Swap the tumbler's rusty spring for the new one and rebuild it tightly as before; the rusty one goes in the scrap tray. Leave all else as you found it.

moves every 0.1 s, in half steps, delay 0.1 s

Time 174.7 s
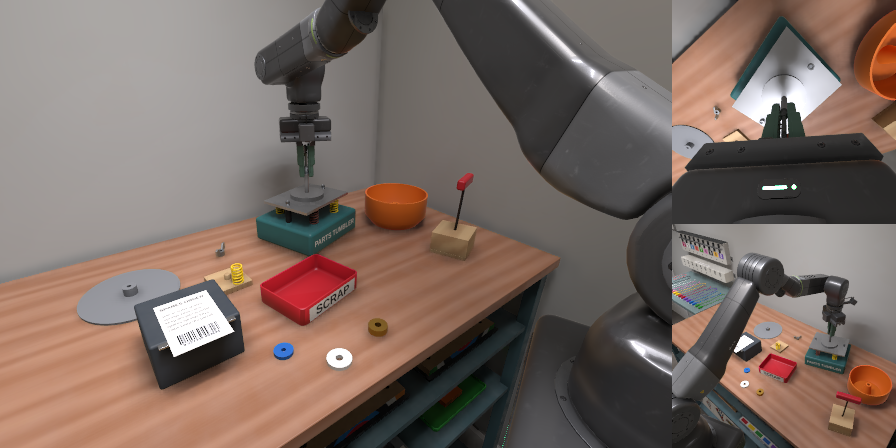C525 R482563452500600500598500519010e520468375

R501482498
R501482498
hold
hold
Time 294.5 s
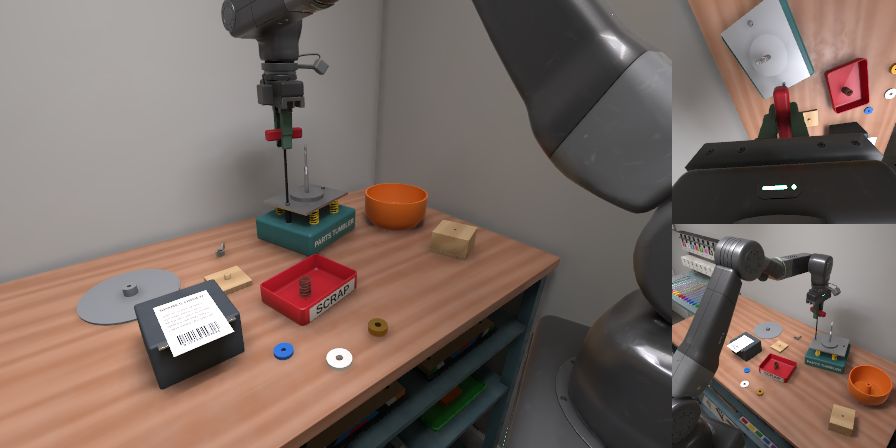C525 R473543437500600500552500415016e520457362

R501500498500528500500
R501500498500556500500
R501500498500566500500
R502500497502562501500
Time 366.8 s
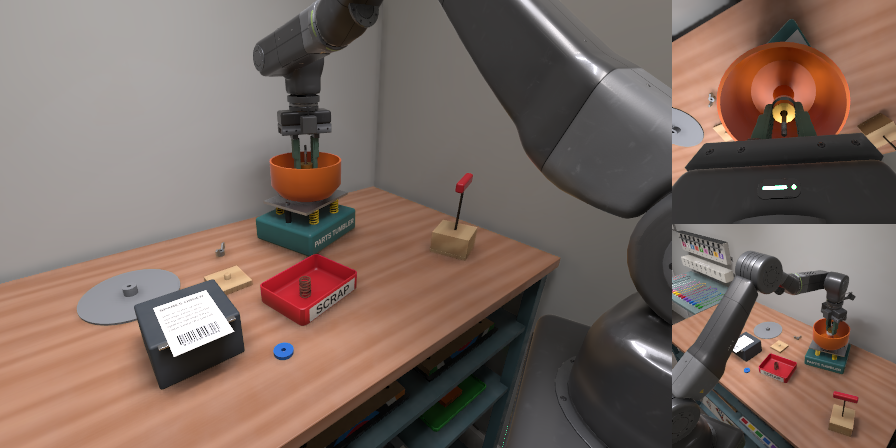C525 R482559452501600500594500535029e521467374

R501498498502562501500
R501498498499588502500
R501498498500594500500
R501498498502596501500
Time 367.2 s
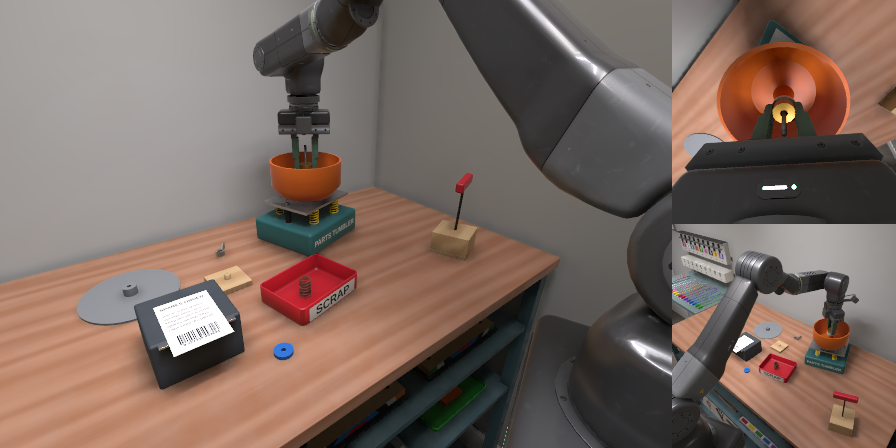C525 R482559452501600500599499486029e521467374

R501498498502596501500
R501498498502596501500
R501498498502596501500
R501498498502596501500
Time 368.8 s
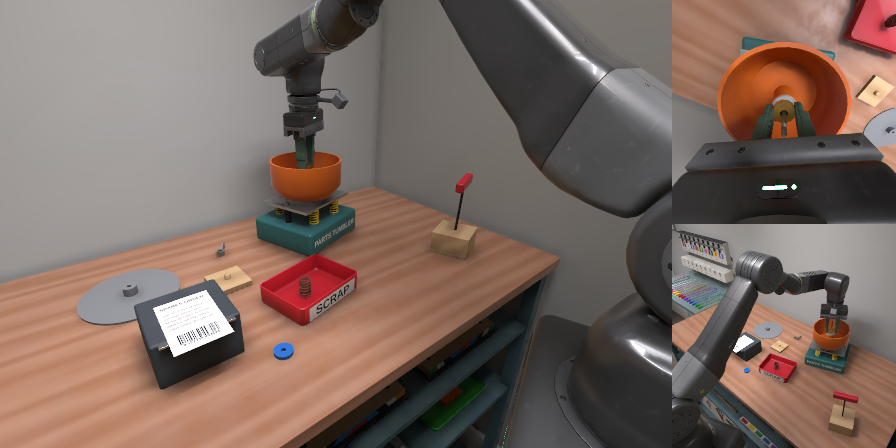C525 R482559452500600500464500407029e521467374

R502498497500502500519
hold
hold
hold
hold
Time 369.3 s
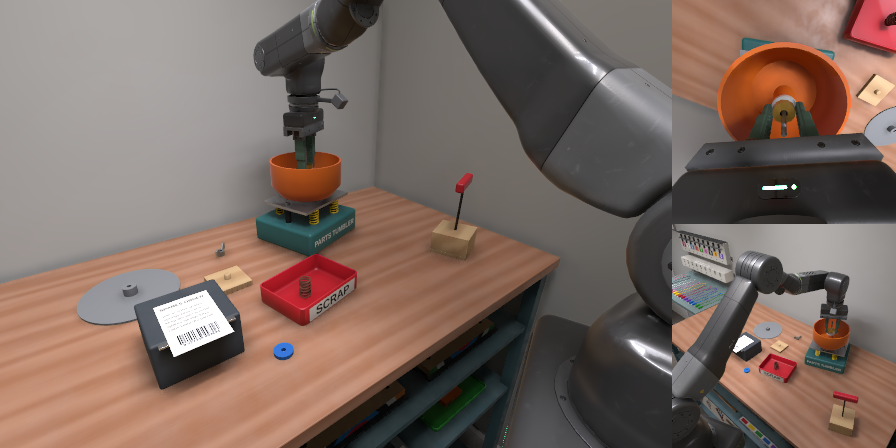C525 R482559452500600500463500407048e521467374

hold
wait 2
R501466498
R501434498
R502416497
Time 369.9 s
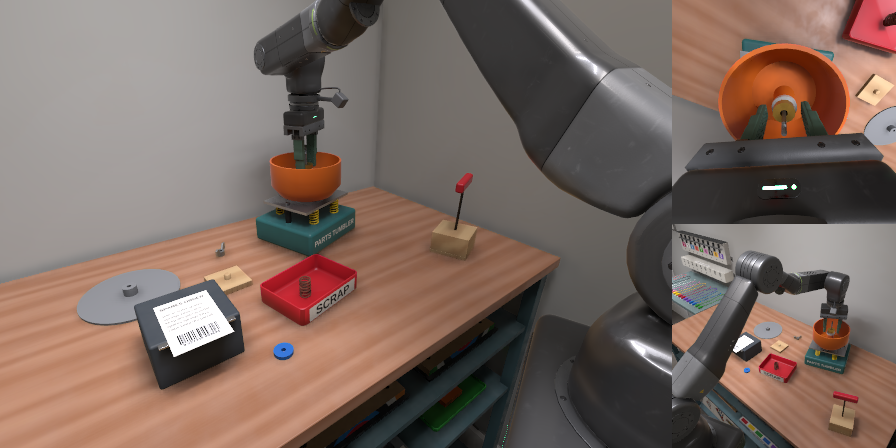C525 R482557452500600500463500407048e521466374

R497414494500496500500
R476428477500480500500
R453450457500464500500
R436480443501454498500
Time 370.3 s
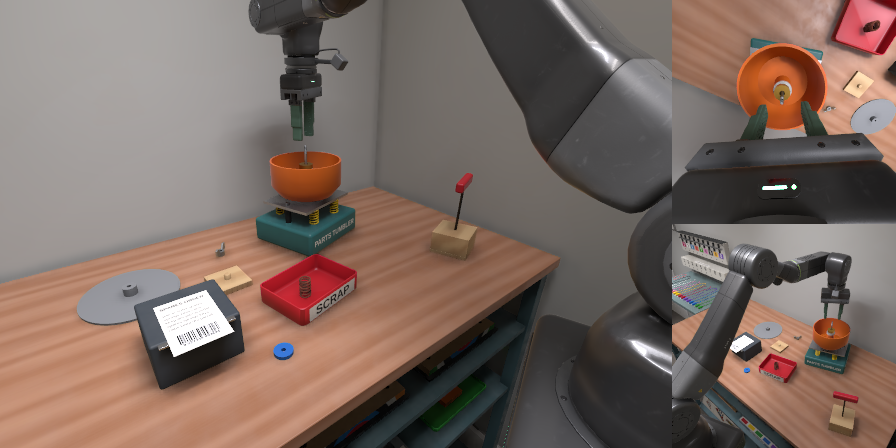C525 R479538449500600500473500404048e522460368

R427502438500450500500
R425516434500448500500
R427524435500448500500
R427528435500448500500
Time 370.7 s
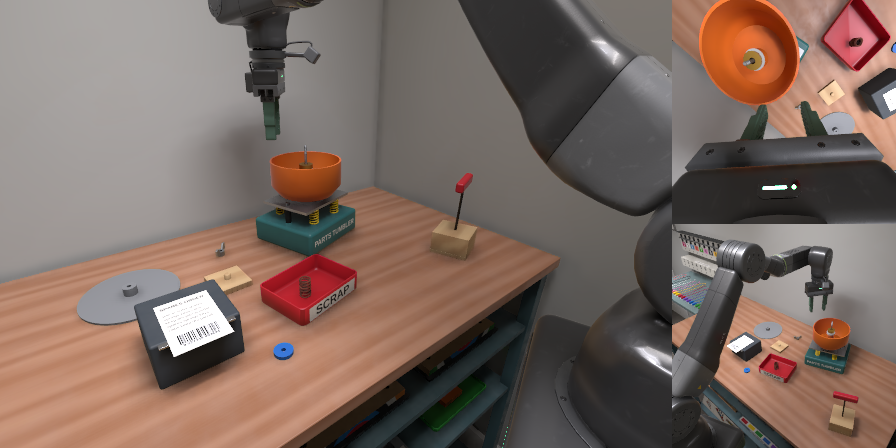C525 R463539435500600500511500401048e514460361

R428534436500448500500
R429538439499448502500
R431540440499448502500
R431540440500448500500
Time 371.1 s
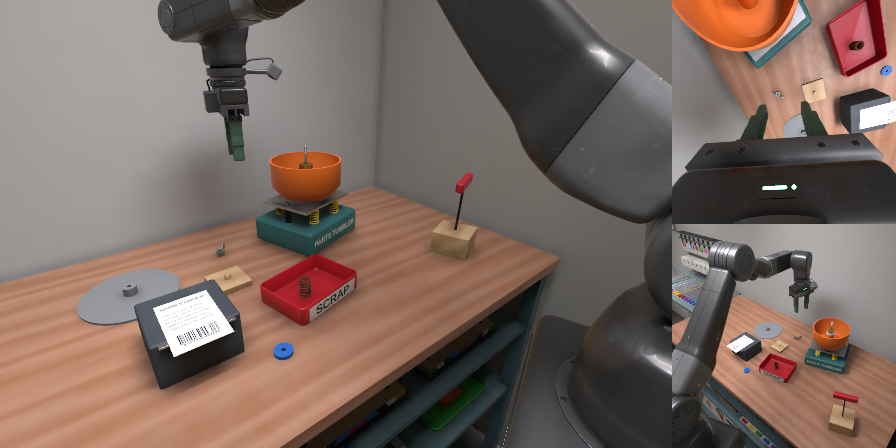C525 R448546423500600500545500411048e507462356

R431544440500448500500
R433548441499448502500
R436550443499448502500
R437552445502448501500
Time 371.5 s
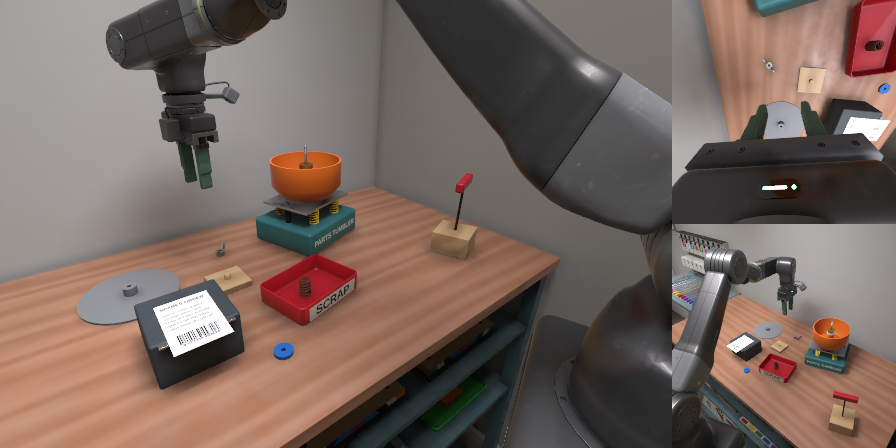C525 R431558409500600500580500440048e496471350

R437556445502448501500
R438560446500448500500
R442564448500448500500
R446568453499448502500
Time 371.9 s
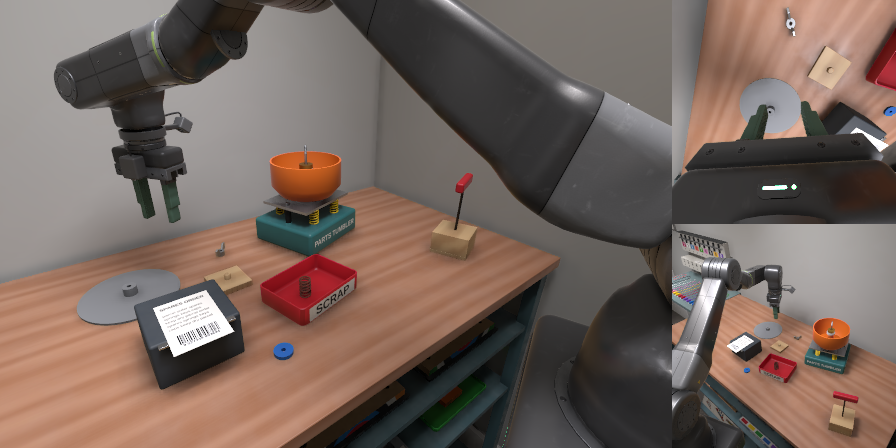C525 R417571397501600500597499477048e486482345

R451570456499450502500
R462566467500456500500
R473556475500464500500
R488532489499480502500
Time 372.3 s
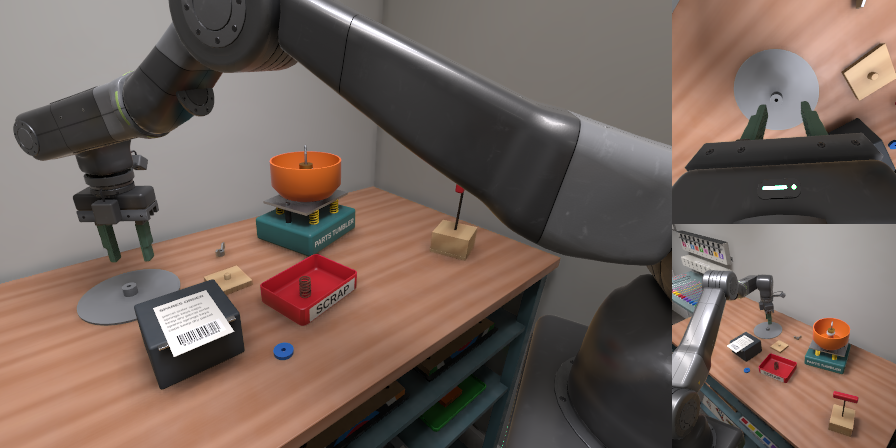C525 R407585389501600500600499510048e480492342

R498510496
R503498499
hold
R503500499
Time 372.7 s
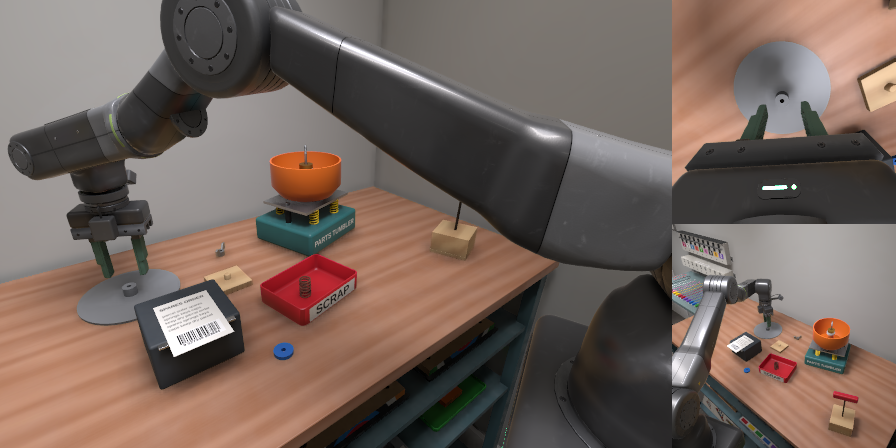C525 R405590387500600500598500519048e478496341

R500518500
R498536499
R498546499
R498542499
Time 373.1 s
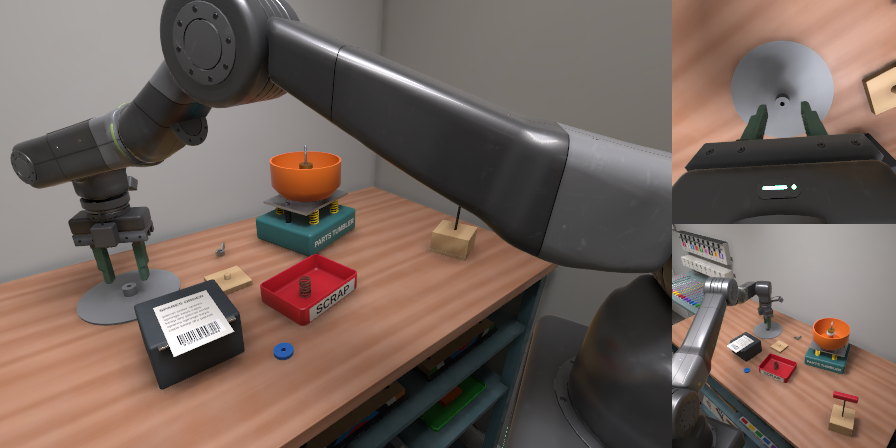C525 R405595387500600500598500518048e477500342

R501524498
R503504499
hold
R502498501500500500460
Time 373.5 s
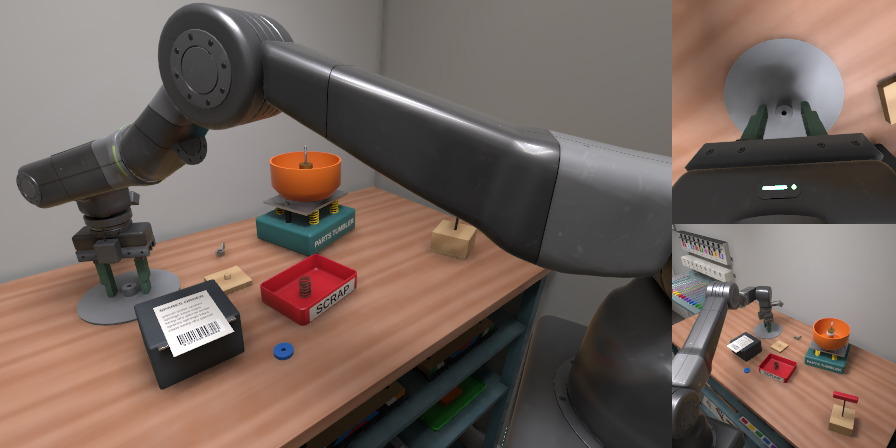C525 R404600387500600500598500518048e476502342

R502498501500500500460
R503500499500500500460
R503498499
R503498499500500500461
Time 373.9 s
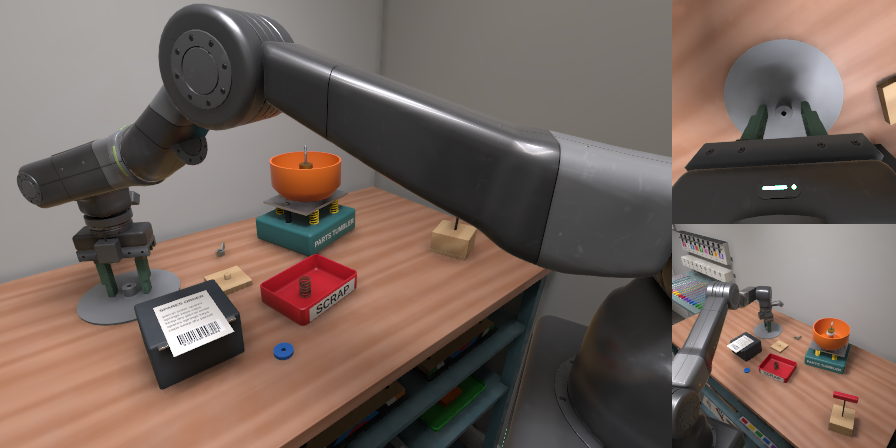C525 R404600387500600500598500518040e476503342

hold
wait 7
R503498502
hold
hold
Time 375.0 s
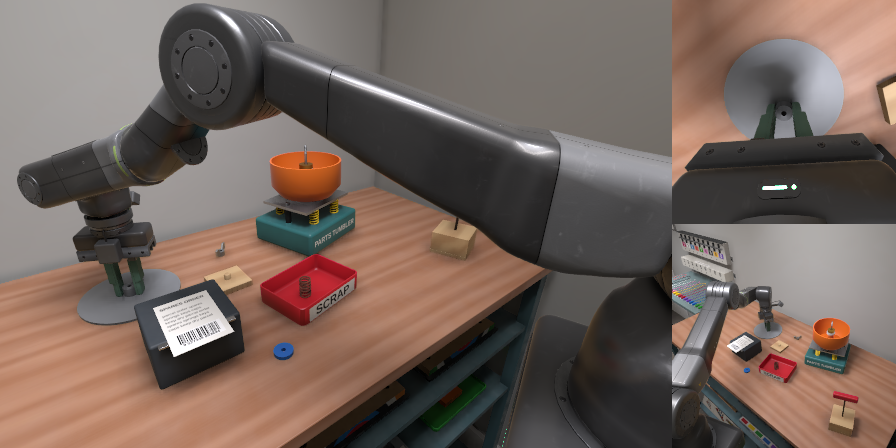C525 R405600387500600500598500518023e476503342

hold
R503472499
R503444502
R510418506
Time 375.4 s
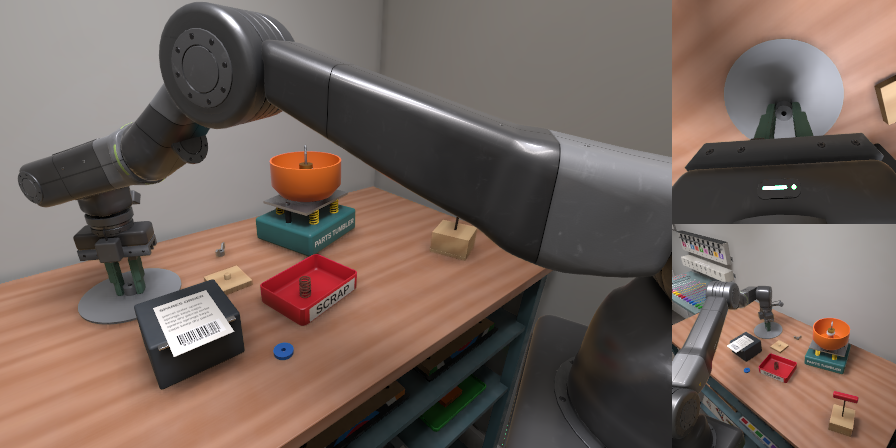C525 R405598387500600500598500518023e477501342

R518406513
R529400521
R539406529
R547412538
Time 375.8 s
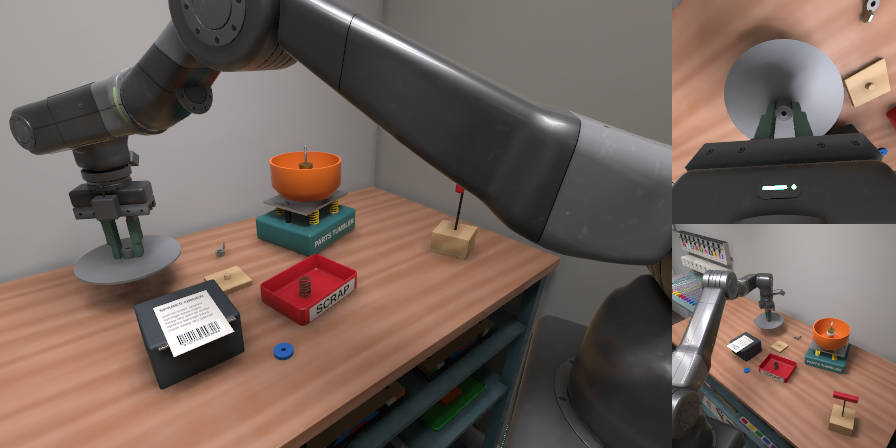C525 R409576391500600500598500518023e484485343

R554418542
R562424549
R565432551
R569440556
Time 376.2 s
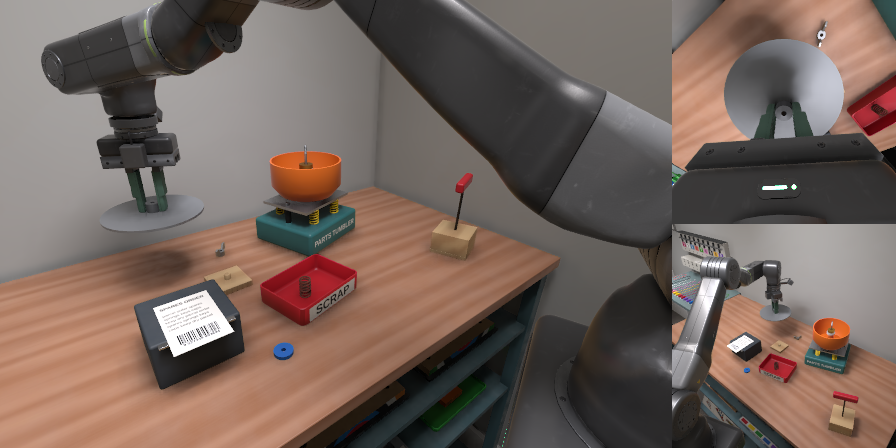C525 R421559401500600500598500518023e493472347

R571444557
R575450559
R576456560
R577462563
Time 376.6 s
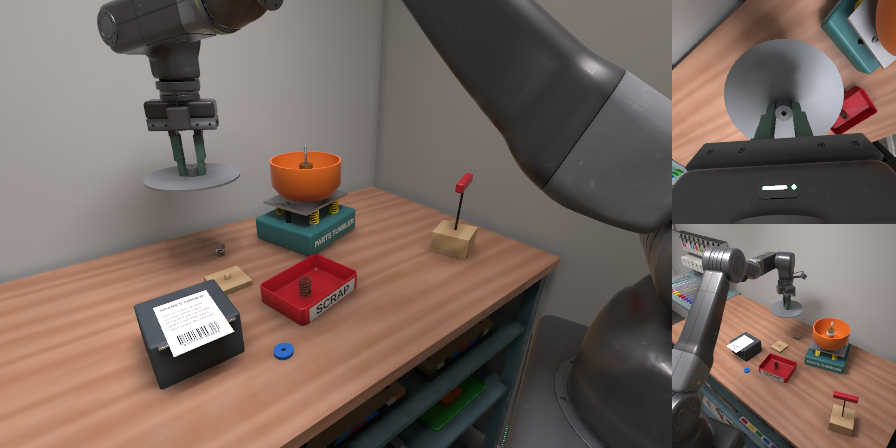C525 R435549413500600500598500518023e501466351

R579468563
R582474563
R582476563
R581480564
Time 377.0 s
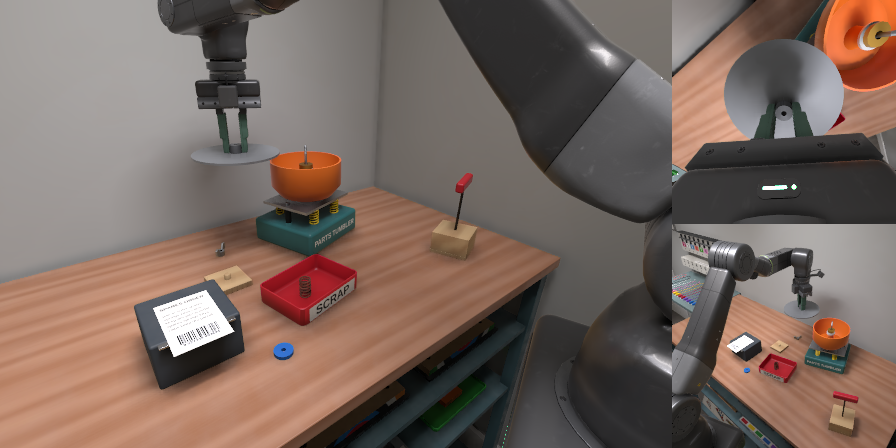C525 R455541429500600500598500518023e512460359

R581486564
R581490564
R582494563
R572498555
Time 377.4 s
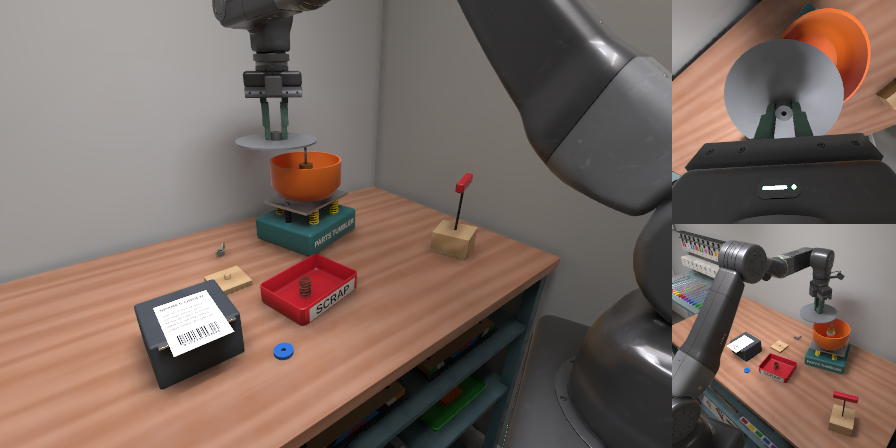C525 R470539442500600499598500518023e518460365

R558500544
R533500523
hold
hold
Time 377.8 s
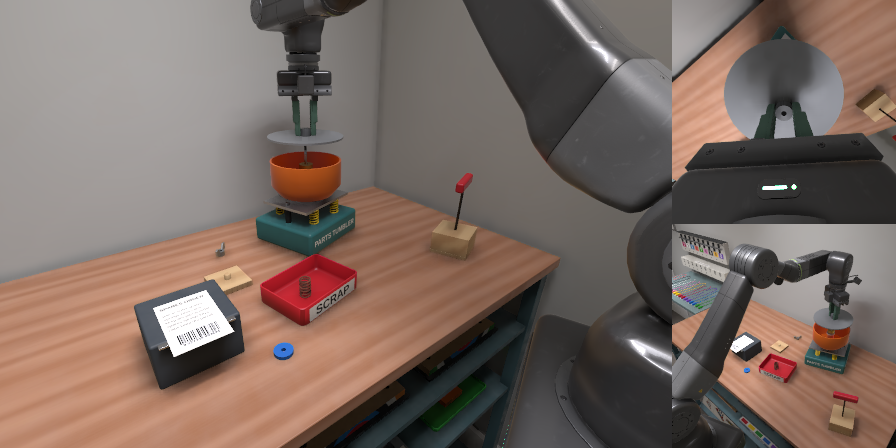C525 R483540452500600499598500518023e524461371

R499498497
hold
R499506497
R499512495
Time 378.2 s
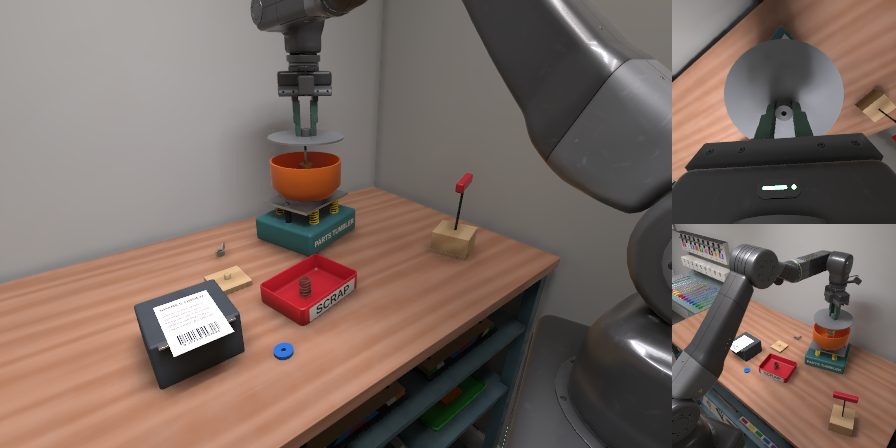C525 R483540452500600500598500518023e523461371

R499522495
R500524496
R502516497
R501502498
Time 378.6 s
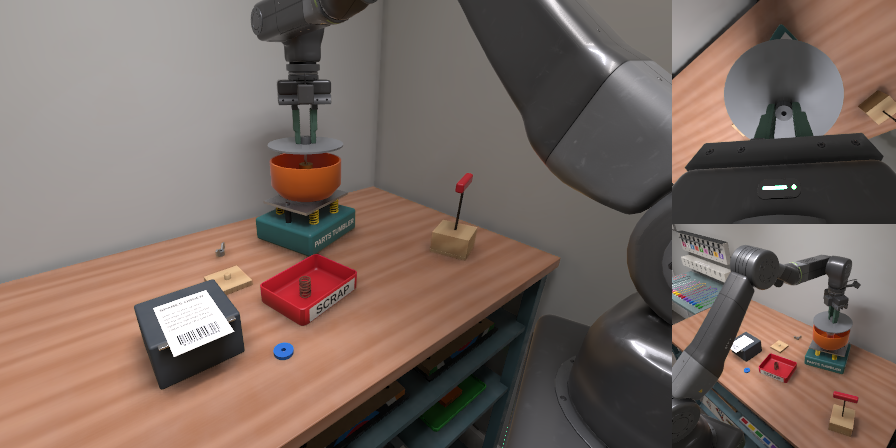C525 R483545452500600499598500518023e523462371

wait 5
R500496496
hold
hold
hold
R499514497
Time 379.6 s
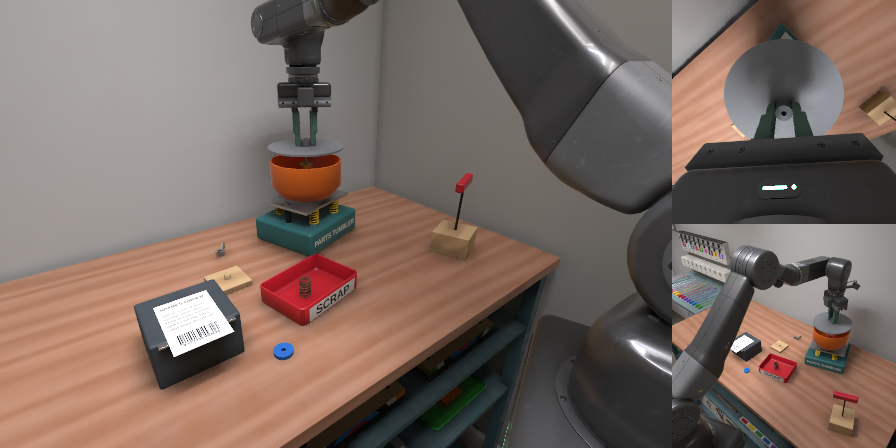C525 R482545451500600500598500518023e523462371

R502530497
R502530497
R501520498
R499510497
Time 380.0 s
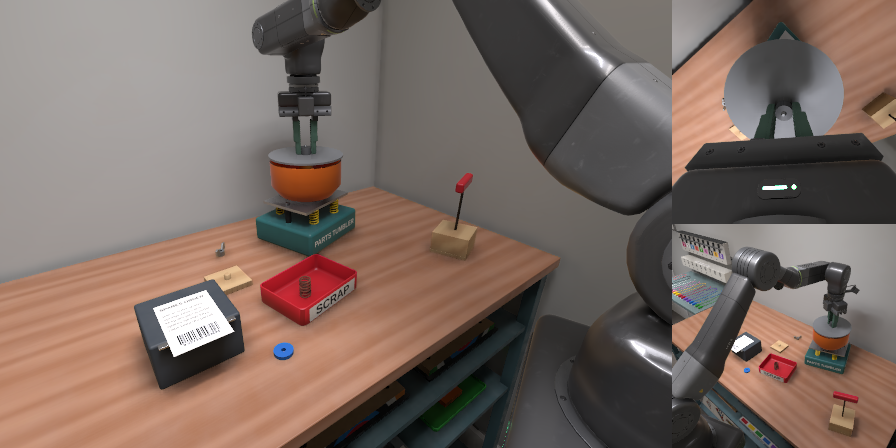C525 R483550451500600500598500518023e522464372

hold
hold
hold
R502498497502500501525
hold
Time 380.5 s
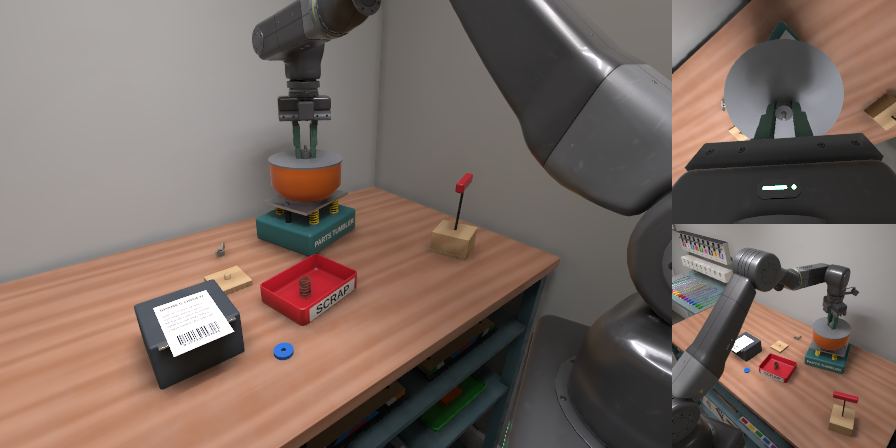C525 R482552451500600500598500518023e522464373

hold
hold
hold
hold
hold
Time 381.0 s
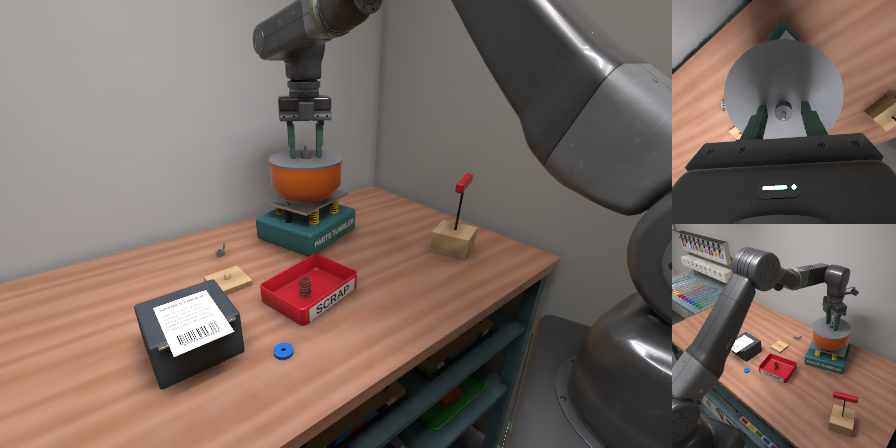C525 R483552451500600500598500518048e522464372

hold
R501466498
R500436496
R500430479
R499442458
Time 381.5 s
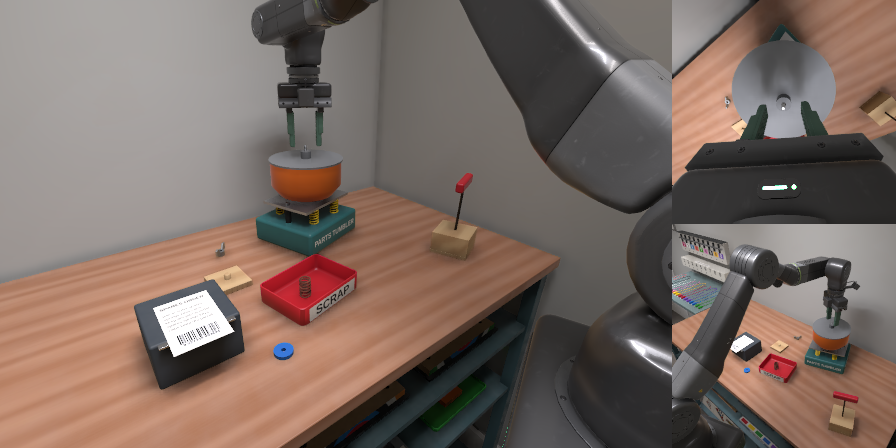C525 R483543451500600500598500518048e523462371

R499462430
R498484407
R498504398
R498520395
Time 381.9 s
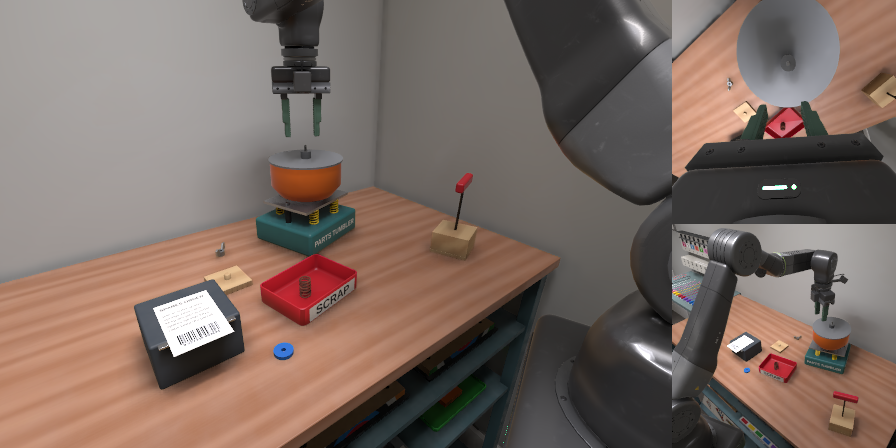C525 R482538432500600501598500518048e527448356

R499530398
R498532400
R499536401
R499540401
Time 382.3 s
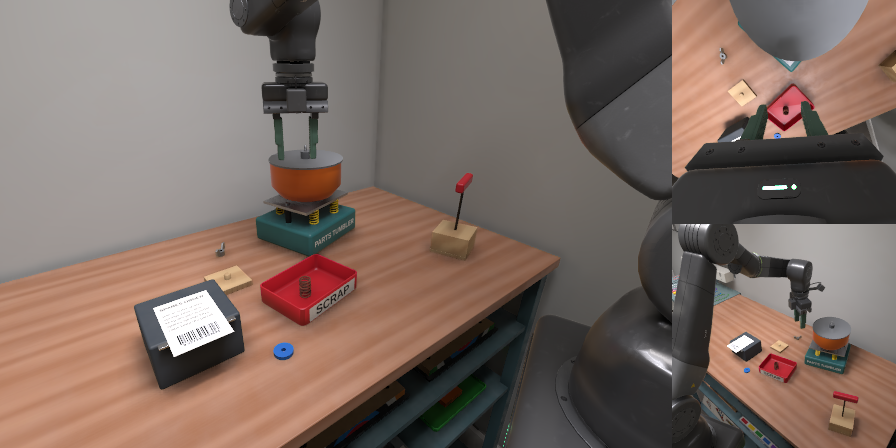C525 R481544412500600501598500518048e529442347

R499542405
R498544407
R500548408
R500550408
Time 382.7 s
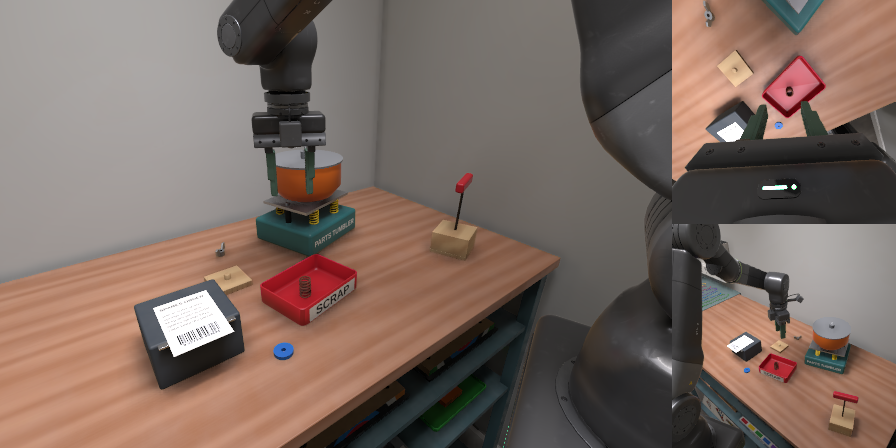C525 R481554391500600501598500518048e529438338

R499554409
R499558412
R499562417
R500564419
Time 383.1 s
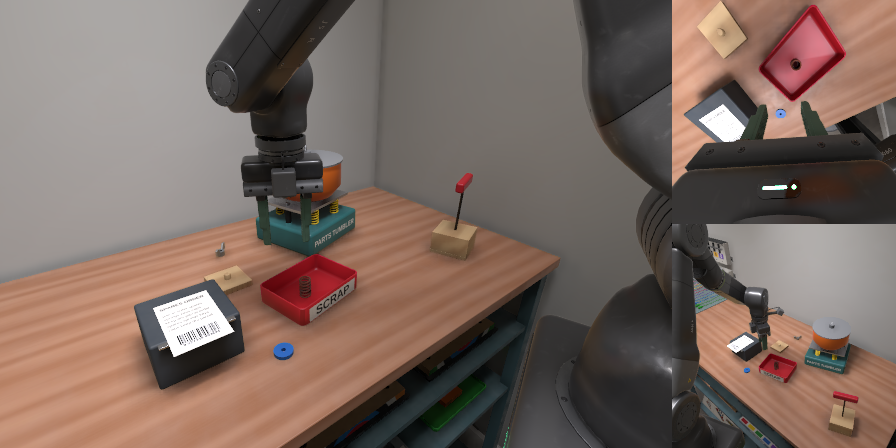C525 R480569369500600501598500518048e523438330

R501568422
R501572429
R499570444
R501560462
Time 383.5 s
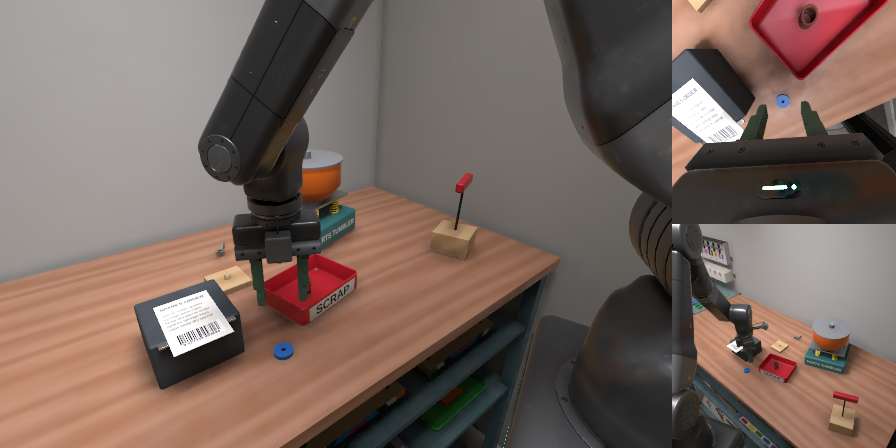C525 R480585354500600501598500518048e512444326

R502534480
R501508494
hold
hold
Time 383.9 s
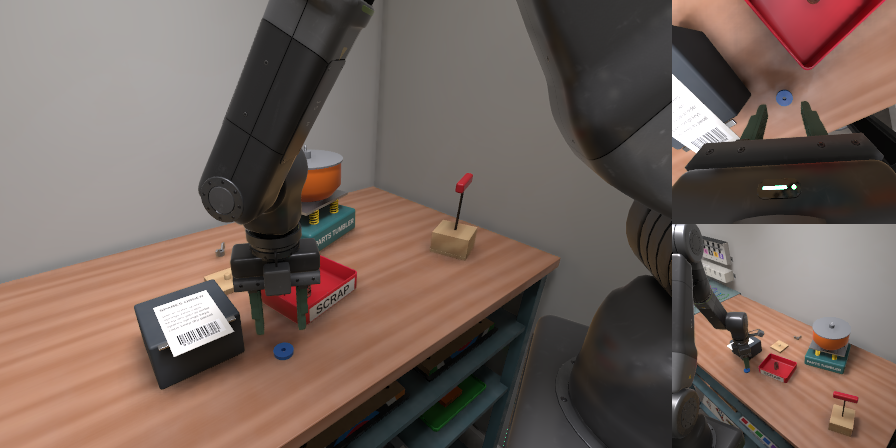C525 R480589352500600501598500518048e508447325

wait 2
R502500501
hold
R502500501
hold
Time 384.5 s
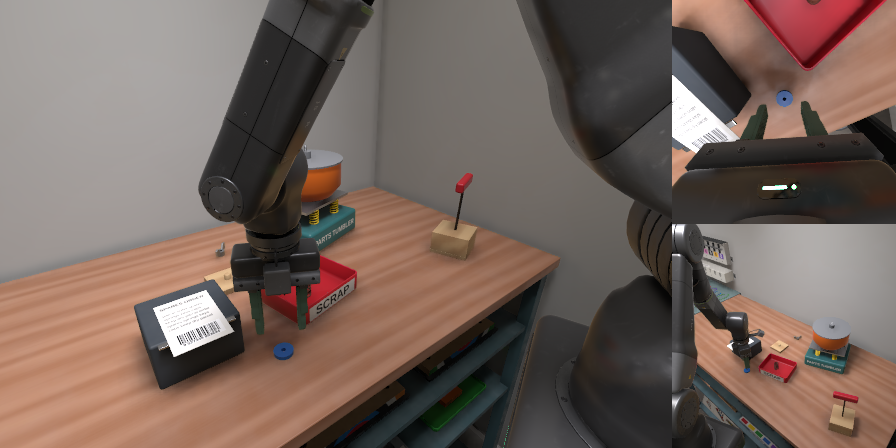C525 R480590352500600500598500518048e508447325

hold
R503520499
R504542498
R502552497
R502548497
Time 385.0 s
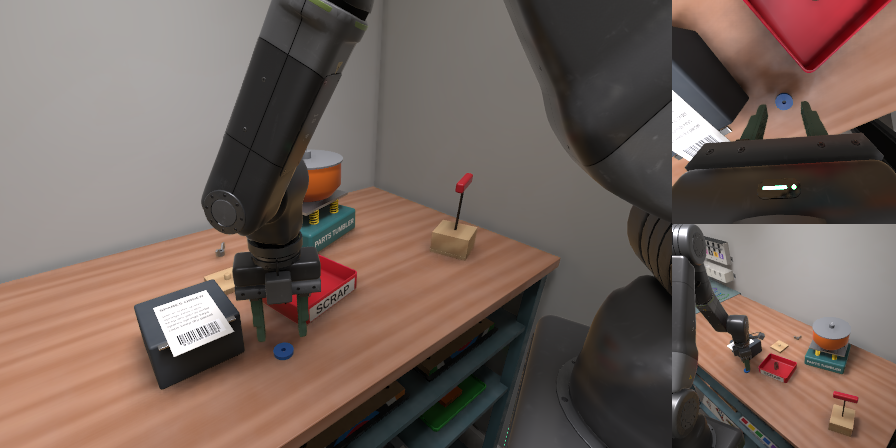C525 R480596352500600500598500518048e502452327

R503528499
hold
hold
R503498499500500500460
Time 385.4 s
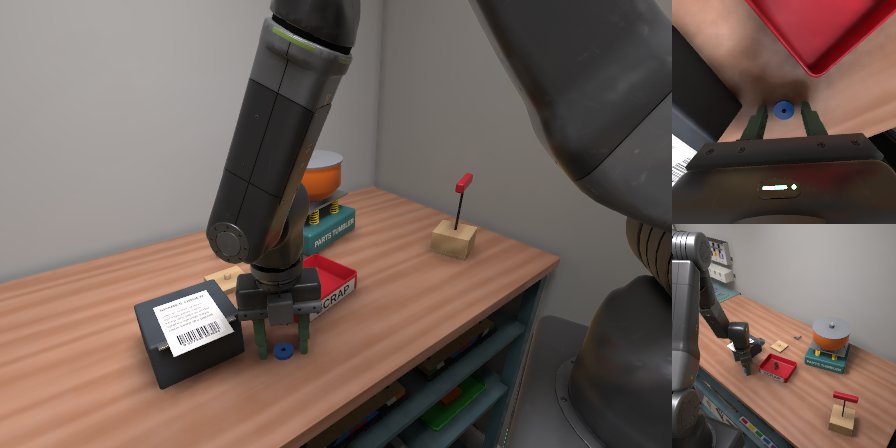C525 R480601351500600500598500518048e500455328

R501498498500500500460
R501498498500500500460
hold
R502500501
R502500501500500500467
